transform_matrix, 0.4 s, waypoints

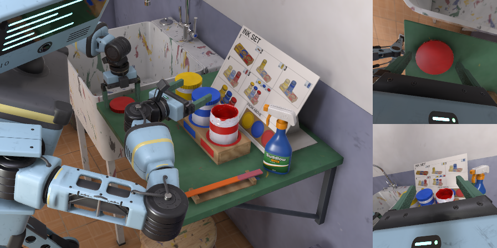R 527 44 1117, 85 53 -1, 53 -85 -1, 101. L 348 416 877, -1 0 -100, 97 25 -1, 110. Base. Camera 247 -1121 1854, 18 79 -58, 98 -22 0
right matrix: 0.015 0.530 0.848 0.527 -0.007 -0.848 0.530 0.044 1.000 -0.014 -0.009 1.117; gripper: 0.101
left matrix: -0.246 0.969 -0.009 0.348 0.969 0.246 0.005 0.416 0.007 -0.008 -1.000 0.877; gripper: 0.110
base: 0.000 0.000 0.000

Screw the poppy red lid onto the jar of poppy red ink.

right matrix: 0.015 0.530 0.848 0.527 -0.008 -0.848 0.530 0.044 1.000 -0.014 -0.009 1.117
left matrix: -0.246 0.969 -0.007 0.348 0.969 0.246 0.008 0.416 0.010 -0.005 -1.000 0.863
